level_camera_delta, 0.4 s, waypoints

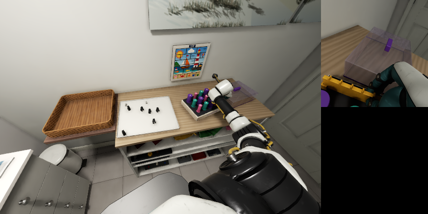R 433 562 641, -10 94 33, 92 -4 39, 2, tips 16 37 124, 24 54 125, 7 55 125, -10 43 56, -22 42 51. Base. Head -29 46. Camera 640, 0 73 69, 100 0 0

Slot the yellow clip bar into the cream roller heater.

R500503500500500500498t501504499i499498499m500498499r500500500l500500500
